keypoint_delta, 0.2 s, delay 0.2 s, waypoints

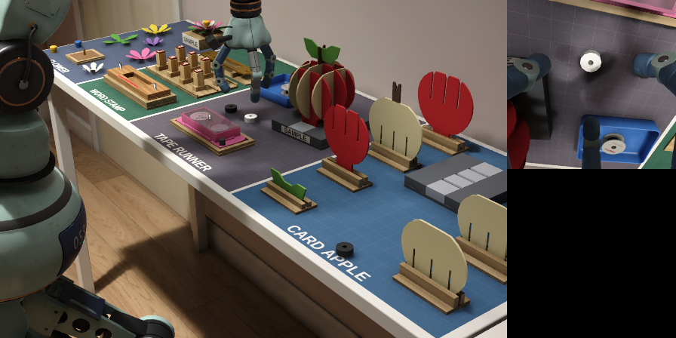R -29 538 1431, -1 100 -1, -26 1 97, 78, tips 0 -47 146, 41 23 146, -41 23 147. Base. Camera 613, -2 45 89, 100 4 0

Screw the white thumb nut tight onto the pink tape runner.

R501545500491499534509499466t500518501i485491500m515491500 B499500500
